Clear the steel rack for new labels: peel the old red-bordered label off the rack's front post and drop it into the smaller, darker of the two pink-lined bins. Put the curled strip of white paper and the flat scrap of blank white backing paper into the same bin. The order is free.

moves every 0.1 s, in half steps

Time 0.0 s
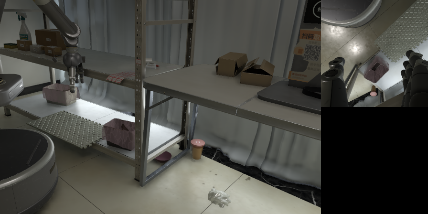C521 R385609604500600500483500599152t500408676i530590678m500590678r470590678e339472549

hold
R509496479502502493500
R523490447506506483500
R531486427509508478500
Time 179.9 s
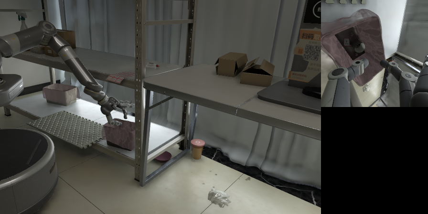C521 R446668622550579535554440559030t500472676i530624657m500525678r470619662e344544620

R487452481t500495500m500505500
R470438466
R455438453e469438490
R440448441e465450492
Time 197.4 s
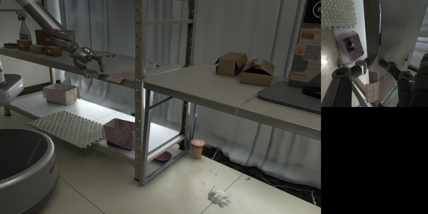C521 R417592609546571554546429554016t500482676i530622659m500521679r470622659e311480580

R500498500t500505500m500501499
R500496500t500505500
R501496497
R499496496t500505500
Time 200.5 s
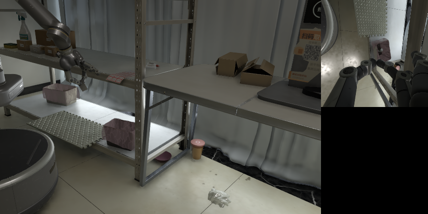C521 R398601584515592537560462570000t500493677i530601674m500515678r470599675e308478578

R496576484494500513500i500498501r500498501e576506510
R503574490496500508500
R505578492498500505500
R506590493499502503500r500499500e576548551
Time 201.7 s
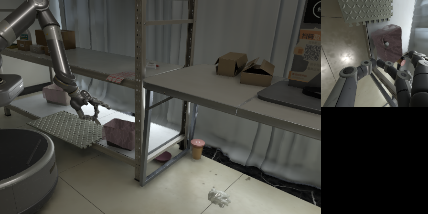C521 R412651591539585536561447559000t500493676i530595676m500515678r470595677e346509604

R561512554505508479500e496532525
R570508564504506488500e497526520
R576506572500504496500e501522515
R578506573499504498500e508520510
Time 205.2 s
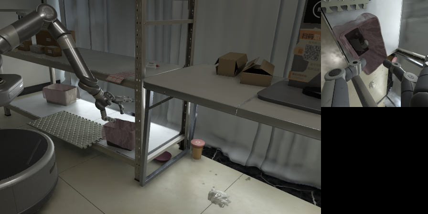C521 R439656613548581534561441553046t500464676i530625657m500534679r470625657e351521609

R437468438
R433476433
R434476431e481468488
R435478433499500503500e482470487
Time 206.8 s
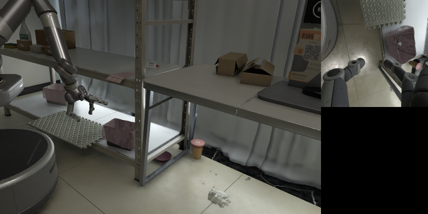C521 R403642576517594528571468563050t500462676i530625657m500535679r470625656e347494589

hold
hold
hold
hold
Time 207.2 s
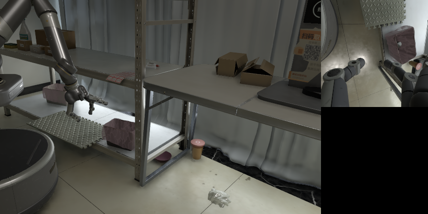C521 R403642576517594528571469563050t500462676i530625657m500535679r470625656e347494589

hold
hold
hold
hold
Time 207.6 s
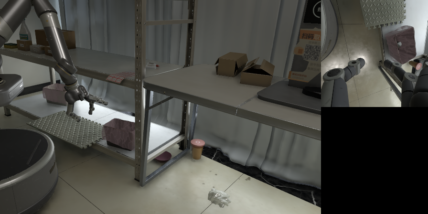C521 R403642576517594528571469563050t500462676i530625657m500535679r470625656e347494589

done
